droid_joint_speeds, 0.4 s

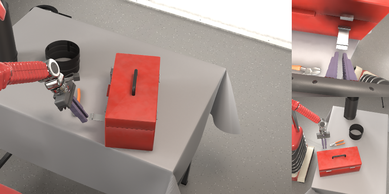R joints -86 14 109 -37 49 89, 182 542 969, 47 18 -86, 34 -94 0, 13. Camera 883 -652 2416, -25 68 -69, 91 40 7

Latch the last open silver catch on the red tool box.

[0.13, -0.06, -0.25, 0.15, 0.18, -0.35, 0.90]
